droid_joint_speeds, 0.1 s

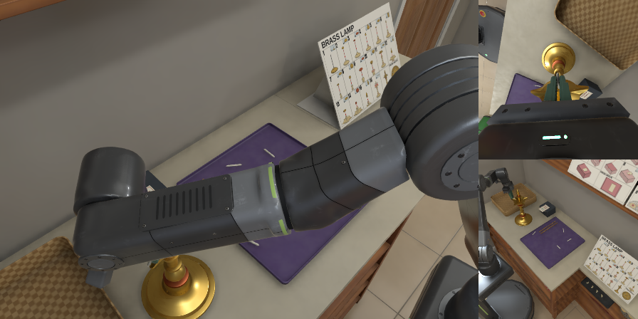R joints -41 47 60 -8 75 105, 578 329 266, 7 -13 -99, 88 48 0, 5. Torso joints 503. Base. Camera 265 489 835, 43 -54 -72, -78 -63 1

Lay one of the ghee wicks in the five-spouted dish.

[0.00, 0.03, 0.04, 0.00, -0.07, 0.01, 0.94, 0.000, 0.000, 0.000, 0.00]
